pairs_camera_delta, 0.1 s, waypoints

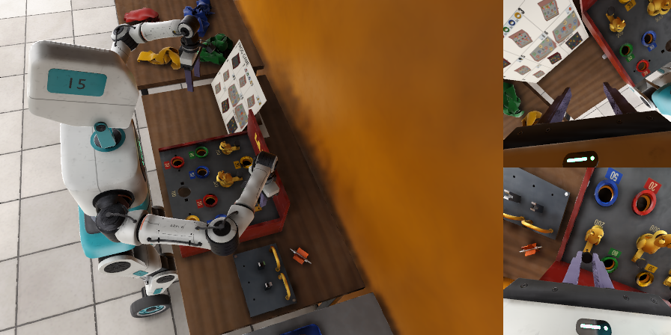R 33 125 1400, -6 55 83, -53 -72 44, 25. L -238 -357 1513, -6 55 83, -22 80 -55, 80. Base. Camera 1400, 6 -56 -83

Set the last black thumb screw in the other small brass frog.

R: position x=-1 y=+6 z=+9 rotation rx=-0.2 ry=+0.2 rz=+0.2 grip=-25 | L: rotation rx=+0.0 ry=-0.1 rz=-0.1 | base forward=+0 left=+0 turn_left=+0.0
